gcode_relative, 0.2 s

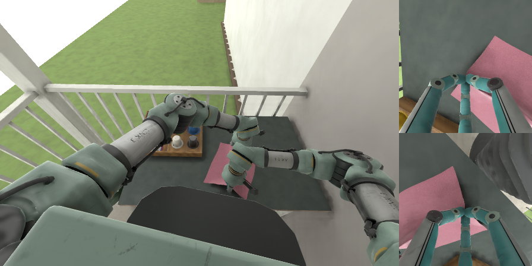R 350 -69 55, -2 0 -100, -36 93 1, 0, tips 0 -10 145, 5 3 144, -6 3 144. L 571 -101 57, 33 -6 -94, -59 -79 -16, 1, tips 0 9 145, 6 -4 144, -8 -5 145. Base. Head 12 52. Camera 97 14 708, 61 12 -79, 20 -98 0

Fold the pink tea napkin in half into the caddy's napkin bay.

T1 G91 G1 X0.0 Y-0.7 Z3.4
T2 G91 G1 X-0.3 Y0.1 Z2.8 A0.0 B0.0 C0.0 S0.0
